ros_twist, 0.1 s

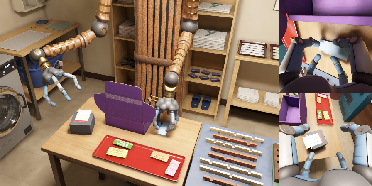R 591 -310 224, 24 74 -63, 76 -54 -35, 139, tips 0 -79 179, 78 0 179, 0 79 179, -79 0 179. L 431 215 35, 42 2 -91, -61 -74 -29, 65, tips 0 47 178, 38 0 175, 0 -38 175, -46 -4 177. Base. Camera 1562 538 1026, -78 -32 -54, -38 92 0

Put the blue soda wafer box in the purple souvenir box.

right_twist: {linear: {x: 0.000, y: 0.000, z: 0.000}, angular: {x: 0.00, y: 0.00, z: 0.00}}
right_gripper: {position: 0.139}
right_thumb: {thumb_x: 0.000, thumb_y: 0.000, thumb_z: 0.000}
right_index: {index_x: 0.000, index_y: 0.000, index_z: 0.000}
right_middle: {middle_x: 0.000, middle_y: 0.000, middle_z: 0.000}
right_ring: {ring_x: 0.000, ring_y: 0.000, ring_z: 0.000}
left_twist: {linear: {x: -0.002, y: -0.010, z: 0.172}, angular: {x: 0.00, y: 0.00, z: 0.00}}
left_gripper: {position: 0.044}
left_thumb: {thumb_x: 0.000, thumb_y: -0.013, thumb_z: -0.011}
left_index: {index_x: 0.000, index_y: 0.000, index_z: 0.000}
left_middle: {middle_x: 0.000, middle_y: 0.000, middle_z: 0.000}
left_ring: {ring_x: -0.013, ring_y: 0.009, ring_z: -0.008}
cmd_vel: {linear: {x: 0.000, y: 0.000}, angular: {z: 0.00}}
